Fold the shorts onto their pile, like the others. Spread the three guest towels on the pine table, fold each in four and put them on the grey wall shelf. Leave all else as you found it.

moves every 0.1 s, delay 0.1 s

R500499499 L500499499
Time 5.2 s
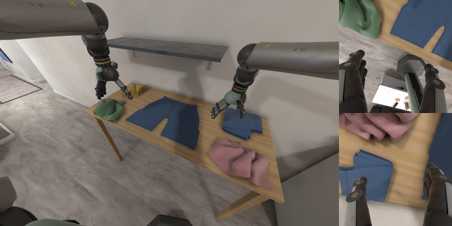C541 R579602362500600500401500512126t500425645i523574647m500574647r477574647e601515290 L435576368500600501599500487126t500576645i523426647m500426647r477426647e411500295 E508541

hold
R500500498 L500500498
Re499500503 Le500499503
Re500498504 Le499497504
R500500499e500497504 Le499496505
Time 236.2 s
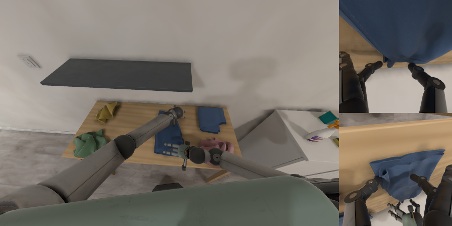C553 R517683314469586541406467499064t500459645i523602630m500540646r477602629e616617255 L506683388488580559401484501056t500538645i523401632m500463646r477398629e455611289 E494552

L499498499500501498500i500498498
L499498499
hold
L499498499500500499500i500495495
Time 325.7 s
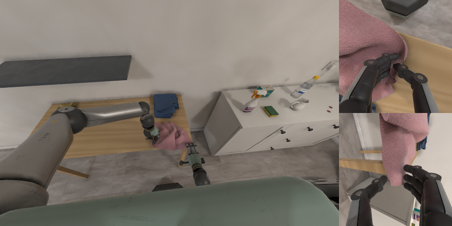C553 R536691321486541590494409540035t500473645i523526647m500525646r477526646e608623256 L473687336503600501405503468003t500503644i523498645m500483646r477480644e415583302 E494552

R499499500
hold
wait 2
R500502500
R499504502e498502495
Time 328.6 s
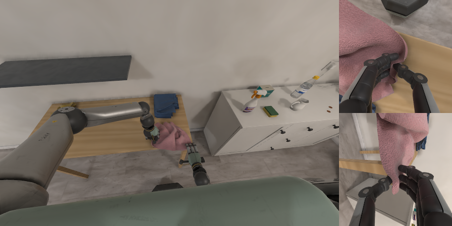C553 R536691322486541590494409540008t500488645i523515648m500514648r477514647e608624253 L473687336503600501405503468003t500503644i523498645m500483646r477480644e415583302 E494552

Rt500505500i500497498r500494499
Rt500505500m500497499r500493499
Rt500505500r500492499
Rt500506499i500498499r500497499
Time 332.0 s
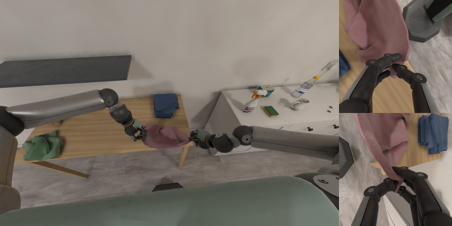C553 R539656322471583548498449586000t500498643i523499642m500514648r477494641e637578274 L461654323523597496448509415002t500501643i523502644m500481647r477482644e384566287 E494552

R499478501487498503500 L493479489496487494500t500479486
R499476501487498503500 L494478489496486493500
R499476502487498503500 L494479489496486493500
R498478501488498503500 L494481489497487494500
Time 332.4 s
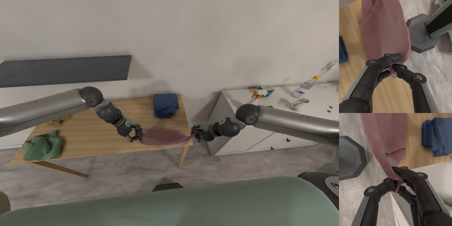C553 R540646323466589531497466594000t500498643i523499642m500514648r477494641e636572280 L459645318534594496468508406002t500500643i523503643m500481647r477482644e376563278 E494552

R497480501489498502500 L495483490497489495500
R498484501492498502500 L496487493497492496500
R498489501494499502500 L498490495498494497500
R499494500 L499494496
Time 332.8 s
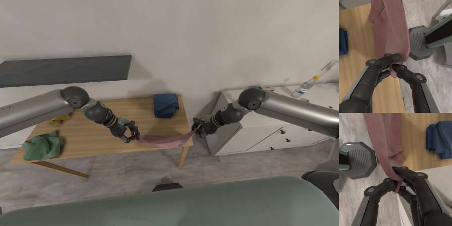C553 R539637323462591515495482598000t500499643i523499642m500514648r477494641e635568285 L456637314542591499486505401002t500500643i523503643m500481647r477482644e370561269 E494552

R500497499499500500500 L500498498499499499500
R500499498 L500499499
hold
hold
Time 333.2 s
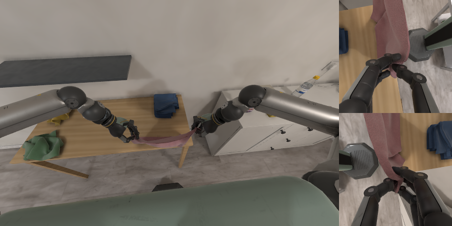C553 R539636323462591513495484599000t500499643i523499642m500514648r477494641e634568285 L456636314543590499488504401002t500500643i523503643m500481647r477482644e369561268 E494552

hold
hold
R501500499
hold
hold
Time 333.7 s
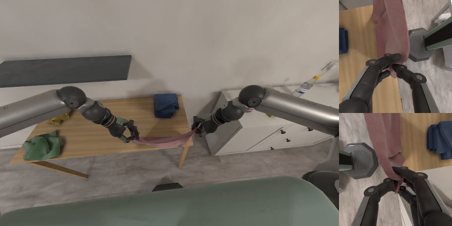C553 R539636323462591513495484599000t500499643i523499642m500514648r477494641e634568285 L456636314543590499487504401002t500500643i523503643m500481647r477482644e369561268 E494552

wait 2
R501496498499500501500 L498497498500499500500
R501493497498499502500 L497494497500498499500
R502489496497498503500 L495489495499497497500
R503486496496498504500 L493486494499497495500
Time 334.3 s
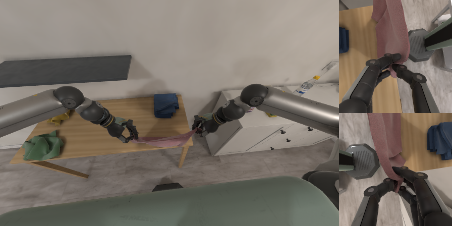C553 R539634323460591511494486599000t500499643i523499642m500514648r477494641e635567284 L455634313544590499489504401002t500500643i523503643m500481647r477482644e368561266 E494552

R503483496496498505500 L491484493498496495500
R503482495495498506500 L489482492498496494500
R503481495495497506500 L489481493498496494500
R504481495495497506500 L489481492498495494500
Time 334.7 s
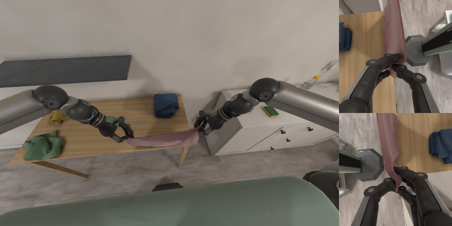C553 R540627321452588503492492599000t500499643i523499642m500514648r477494641e638564281 L451627311551586500496503400002t500500643i523503644m500481647r477482644e364559258 E494552

R504483495495498506500 L490483493498496495500
R504486496495498505500i500496498 L491486494498497496500
R504489497496499503500 L493489496499497496500i500507496
R504492498498499502500 L494492497499498497500m500520494
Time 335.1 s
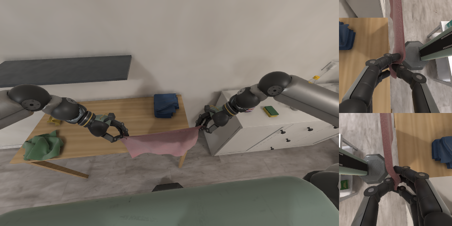C553 R541620319446584495489498599000t500498643i523504644m500514648r477494641e640561278 L448620308557582501502501400002t500500643i523502644m500481647r477482644e361556249 E494552

R503495499 L496496497
hold
hold
hold
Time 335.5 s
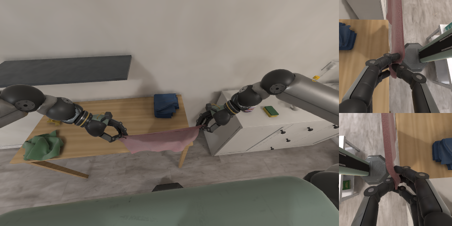C553 R541619319445583494488499599000t500498643i523504645m500514648r477494641e640561277 L447618308559581502503500400002t500500643i523501645m500480647r477482644e360556246 E494552

hold
hold
hold
hold
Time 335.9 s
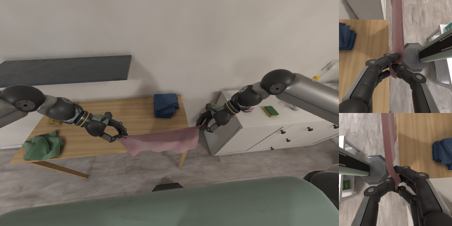C553 R541619319445583494488499599000t500498643i523504645m500514648r477494641e640561277 L447618308559581502503500400002t500500643i523501645m500481647r477482644e360556246 E494552

hold
hold
hold
hold
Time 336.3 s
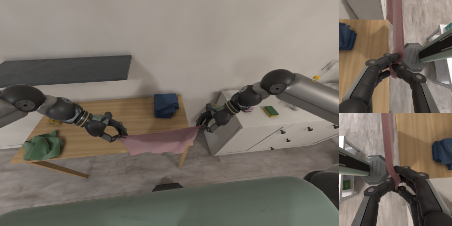C553 R541619319445583494488499599000t500498643i523504645m500514648r477494641e640561277 L447618308559581502503500400002t500500643i523501645m500481647r477482644e360556246 E494552

hold
hold
hold
hold
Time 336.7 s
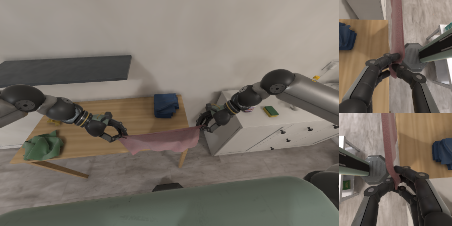C553 R541619319445583494488499599000t500498643i523504645m500514648r477494641e640561277 L447618308559581502503500400002t500500643i523501645m500481647r477482644e360556246 E494552

hold
hold
hold
hold
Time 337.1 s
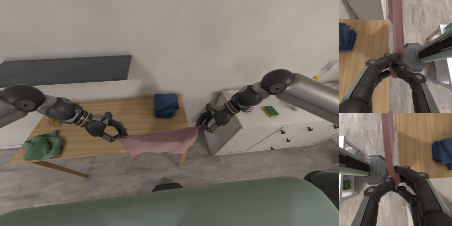C553 R541619319445583494488499599000t500498643i523504645m500514648r477494641e640561277 L447618308559581502503500400002t500500643i523501645m500481647r477482644e360556246 E494552

hold
hold
hold
hold
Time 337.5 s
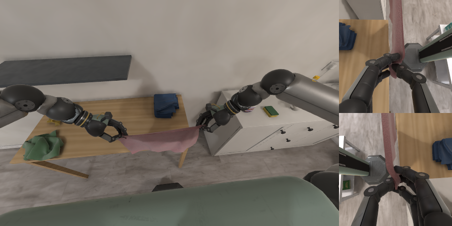C553 R541619319445583494488499599000t500498643i523504645m500514648r477494641e640561277 L447618308559581502503500400002t500500643i523501645m500481647r477482644e360556246 E494552

hold
hold
hold
hold
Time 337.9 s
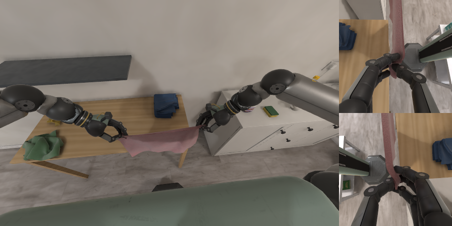C553 R541619319445583494488499599000t500498643i523504645m500514648r477494641e640561277 L447618308559581502503500400002t500500643i523501645m500481647r477482644e360556246 E494552

hold
hold
R502503499 L498502498
R502506498 L498505498500499501500
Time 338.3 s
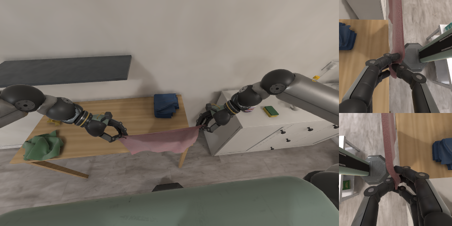C553 R541619319445583494488499599000t500498643i523504645m500514648r477494641e640561277 L447619308559581502503500400002t500500643i523501645m500481647r477482644e360556246 E494552

R502509497 L499509497
R501512496 L500512496500499501500
R501515496 L501515496500499502500
R500516496500500499500 L501516496500499502500
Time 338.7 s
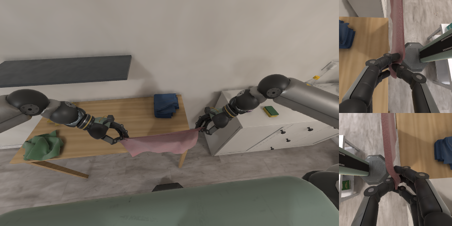C553 R541623318445583494488499599000t500498643i523504645m500514648r477494641e640562277 L448623307558581502504500400002t500500643i523501645m500480647r477482644e360557246 E494552

R500516496 L501516496500499501500
R500514496 L501514496500499501500
R500510497 L501510497500499501500
R500507497 L501507497
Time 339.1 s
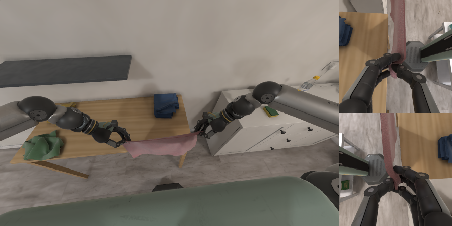C553 R541630316446584493488500599000t500498643i523504644m500514648r477494641e640564277 L449629306556582503506500400002t500500643i523502644m500481647r477482644e360559246 E494552

hold
R501501499500500499500 L500501499
L500500499
hold
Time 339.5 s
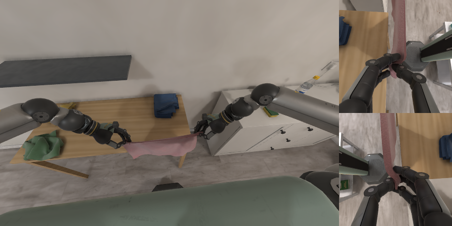C553 R541631316446584494488500599000t500498643i523503644m500514648r477494641e640564277 L449631306556583503506500400002t500500643i523502644m500481647r477482644e360559247 E494552

R500499499
hold
B500501500
B500506500
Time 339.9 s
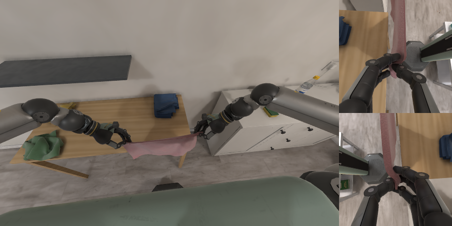C553 R541631316446584494488500599000t500498643i523503644m500514648r477494641e639565277 L449631305556583503506500400002t500500643i523502644m500481647r477482644e361559247 E494552

B500515500
B500526500
B500536500
B501544499
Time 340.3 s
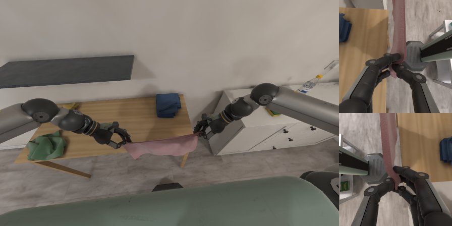C553 R540631316446584494488500599000t500498643i523503644m500514648r477494641e639565277 L448631305556583503506500400002t500500643i523502644m500481647r477482644e360559247 E494552

B501551499
B500558500
B500562500
B501565499
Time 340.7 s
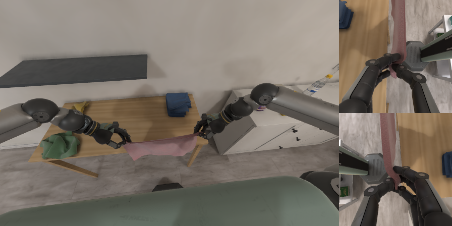C553 R540631316446584494488500599000t500498643i523503644m500514648r477494641e642565278 L449631305556583503506500400002t500500643i523502644m500481647r477482644e363559247 E494552

B501566499
B500567499
B500564500
B501561500
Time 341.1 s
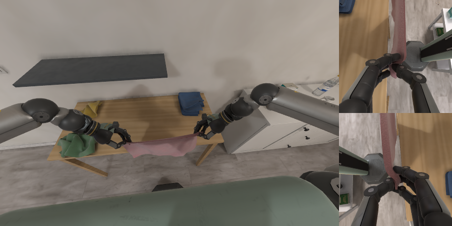C553 R541631316446584494488500599000t500498643i523503644m500514648r477494641e643565278 L449631305556583503506500400002t500500643i523502644m500481647r477482644e364559247 E494552

B501557500
B500550499
B500542499
B500534500
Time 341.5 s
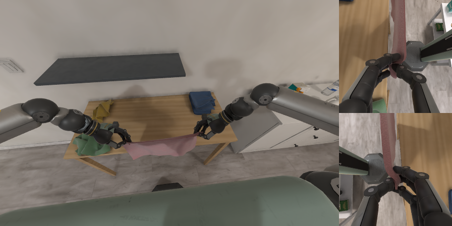C553 R541631316447584494488500599000t500498643i523503644m500514648r477494641e643565278 L449631305556582503506500400002t500500643i523502644m500481647r477482644e364559247 E494552

B500524500
B500514500
B502505500
B511500500
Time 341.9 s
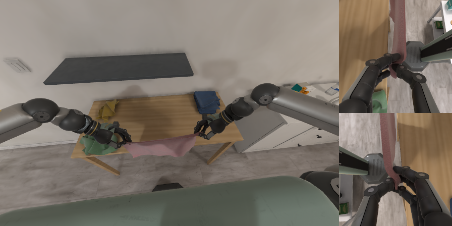C553 R541631316447584494488500599000t500498643i523503644m500514648r477494641e641564277 L450631306556583503506500400002t500500643i523502644m500481647r477482644e362559247 E494552

B524499499
B535500499
B542500499
B543500499
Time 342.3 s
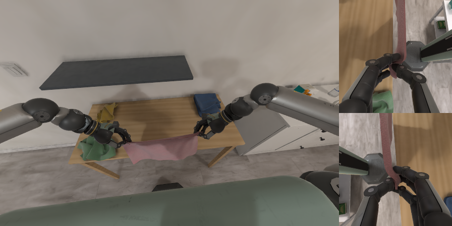C552 R540631317446584494488500599000t500498643i523503644m500514648r477494641e639565277 L449631306556583504506500400002t500500643i523502644m500481647r477482644e360560246 E494552

B537500499
B525500499
B511500499
hold
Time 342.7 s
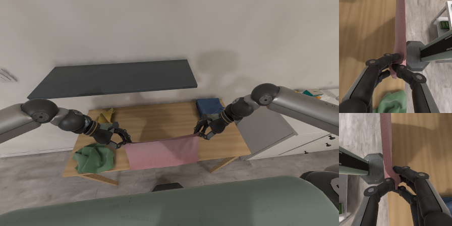C553 R541631315446584493488500599000t500498643i523503644m500514648r477494641e640564274 L449631304556583503506499400002t500500643i523502644m500481647r477482644e361559243 E494552

hold
hold
hold
hold
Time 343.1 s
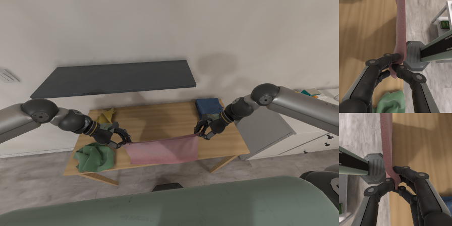C552 R541631317446584494488499599000t500498643i523503644m500514648r477494641e639565278 L449631306556583504506500400002t500500643i523502644m500481647r477482644e360559248 E494552

hold
hold
hold
hold
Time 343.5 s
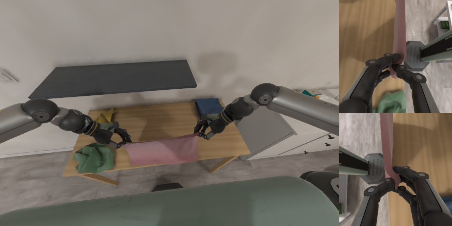C553 R541631316446584494488500599000t500498643i523503644m500514648r477494641e639565277 L449631305556583503506500400002t500500643i523502644m500481647r477482644e361559246 E494552

hold
R500500500 L500500500
hold
hold
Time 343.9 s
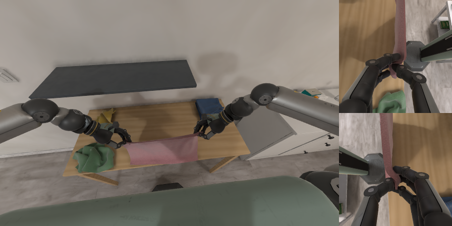C553 R540631316446584494488500599000t500498643i523503644m500514648r477494641e639565277 L449631306556583503506500400002t500500643i523502644m500481647r477482644e361559247 E494552

hold
hold
hold
hold
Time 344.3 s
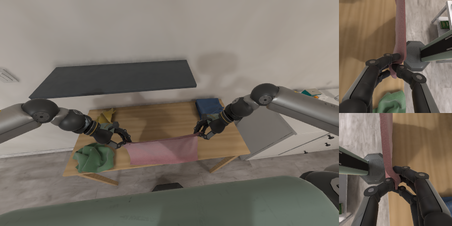C553 R540631316446584494488500599000t500498643i523503644m500514648r477494641e639565277 L449631305556583503506500400002t500500643i523502644m500481647r477482644e361559247 E494552

hold
hold
hold
hold
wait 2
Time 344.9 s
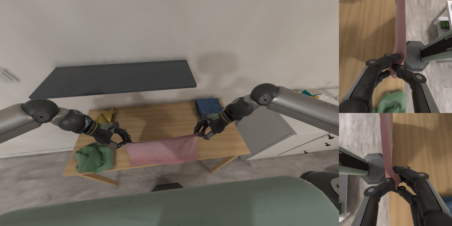C553 R540631316446584494488500599000t500498643i523503644m500514648r477494641e639565277 L449631305556583503506500400002t500500643i523502644m500481647r477482644e361559247 E494552

R500502501 L500502501
R500505503 L499505503500499500500
R500508506 L499508505
R500511508501500501500 L499511507501499500500
R500514510 L499514508501498500500
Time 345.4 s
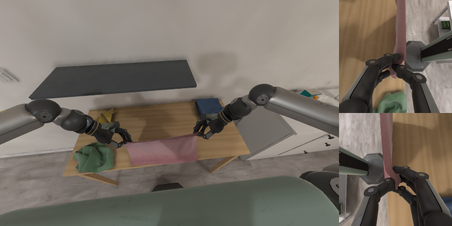C553 R540634318446584494488500599000t500498643i523503644m500514648r477494641e639566279 L449633307556583504507500400002t500500643i523502644m500481647r477482644e361560248 E494552

R499515511 L498516509501498500500
R499516512 L498516511501498500500
R499517512501501501500 L498516512501497500500
R499516512 L498516511
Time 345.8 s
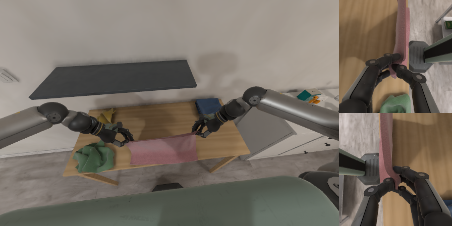C553 R540641323445584494488499599000t500498643i523503644m500514648r477494641e636570281 L448641312556583506510501401002t500500643i523502644m500481647r477482644e362563250 E494552

R500515512 L499516510501498501500
R500516512501500500500 L498516511501498501500
R500516512501500501500 L498516511501498500500
R499516512501501501500 L498515512501498500500
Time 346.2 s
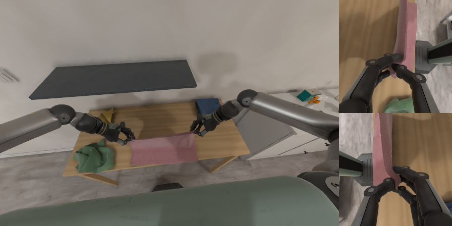C553 R539648329445583495489498599000t500498643i523503644m500514648r477494641e634574284 L448648317555583509513502401002t500500643i523502644m500481647r477482644e364567254 E494552

R499515512501501500500 L498515512
R499515512 L498515512501499501500
R499516513502500499500 L498515512
R499516513502501499500 L498516512501499500500
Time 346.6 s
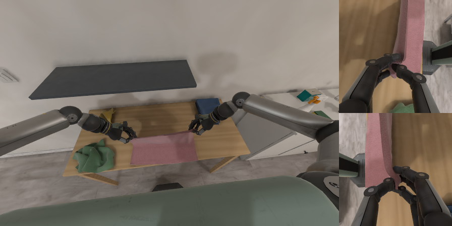C553 R538655335444583496489497599000t500498643i523503644m500514648r477494641e631578286 L447655323555583511515503401002t500500643i523502644m500481647r477482644e366570257 E494552

R499515513 L499516512501499500500
R499515512 L498515513501500501500e507505512
R499515512501500500500 L498515513501500501500e508505513
R499515513501501500500 L498514514502499501500e508506512
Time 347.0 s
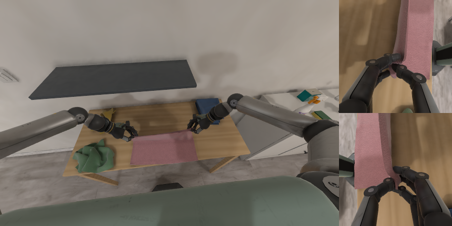C553 R537663341445583498490496599000t500498643i523503644m500514648r477494641e627581290 L446663329554583512516504401002t500500643i523502644m500481647r477482644e369574262 E494552

R499514514501501499500 L498515513
R499514514502501499500 L498514514
R498514514 L498514513501499501500
R499515514 L498514514
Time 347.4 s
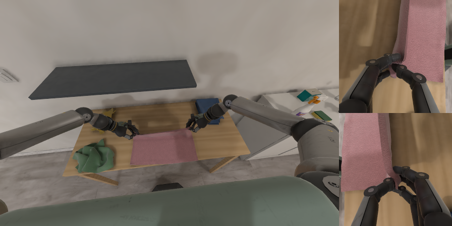C553 R537670347445584500491494599000t500498643i523503644m500514648r477494641e622585293 L445670335553584513516505402002t500500643i523502644m500480647r477482644e372577266 E494552

R499514514502501500500e488504510 L498514514501499501500
R499513514502501499500 L499514514
R499512515502501499500 L498513515502499501500
R498512515 L497511516
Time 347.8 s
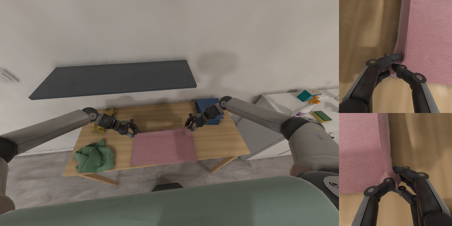C553 R536677354446584502492493599000t500498643i523503644m500514648r477494641e617587297 L444677342552584515518507402002t500500643i523502644m500480648r477482644e376580271 E494552

R498511516501501499500 L498510516502499501500
R498508517502501499500 L498509517502499502500
R498507517503501498500 L497508517501499502500
R499505516 L498505517501499502500
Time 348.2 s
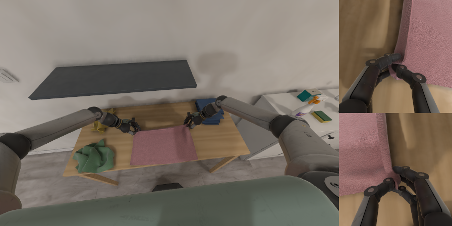C553 R535682361447584504493491599000t500498643i523502644m500514648r477494641e611590300 L443682350550585518519509402002t500500643i523502644m500480648r477482644e381583276 E494552

R499504515502501499500 L498503515502499502500
R499503511502501499500 L499502511
R500501507 L499501507501500501500
R500499503
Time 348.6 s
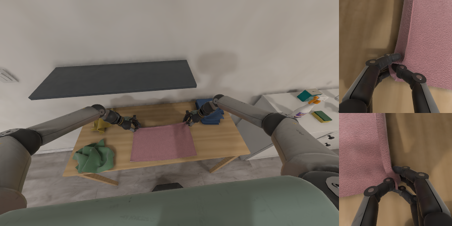C553 R534684368448585507494488599000t500499643i523502644m500514648r477494641e606591303 L443684356548585520520511403002t500500643i523502644m500480648r477482644e385585280 E494552

hold
hold
L500499499
Rt500520487m500479492 Lt500480487m500520493
R501499501501501500500t500509493i500503500m500488495r500509503 L500499501501499500500t500492494i500497500m500512496r500499500
